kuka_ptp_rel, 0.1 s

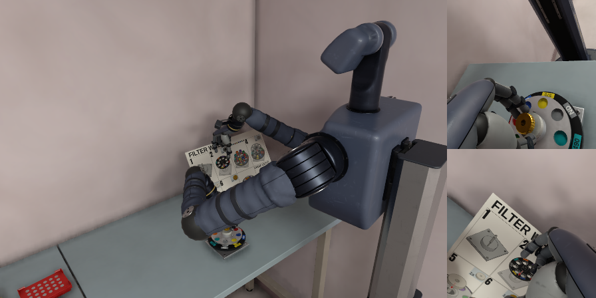R joints 51 12 -41 91 16 -96 43, 631 -81 267, -1 0 -100, 100 -8 -1, 40, tips 15 9 124, 15 84 125, 7 43 74, -10 40 66, -22 39 59. L joints 49 24 -63 75 89 -93 -100, 453 91 87, 0 1 -100, 80 61 0, 29, tips 16 -26 124, 24 -70 125, 6 -70 125, -9 -40 58, -22 -40 53. Torso joints 860. Camera -285 844 891, 63 -65 -42, -72 -69 -3

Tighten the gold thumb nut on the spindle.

R: PTP_REL {A1 -0.03, A2 0.07, A3 0.06, A4 -0.02, A5 0.06, A6 0.08, A7 -0.05}
R: GRIP(39.7)
L: PTP_REL {A1 -3.14, A2 2.75, A3 2.37, A4 4.52, A5 -1.84, A6 6.15, A7 10.21}
L: GRIP(29.7)
L: SET_ring({ring_x 0.0, ring_y 0.0, ring_z 1.0})
L: SET_little({little_x 0.4, little_y 0.0, little_z 1.0})
